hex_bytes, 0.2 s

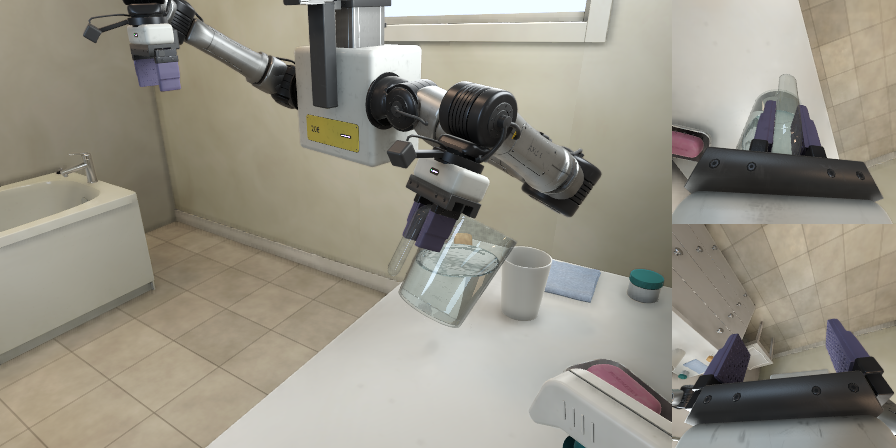R -350 115 982, 0 100 0, -65 0 76, 94. L 109 284 598, -39 90 -17, -40 0 92, 22. Camera 461, -1 40 92, 100 3 0

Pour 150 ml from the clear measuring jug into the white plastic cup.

8008008008008008000007738027BB8018A2801FFF
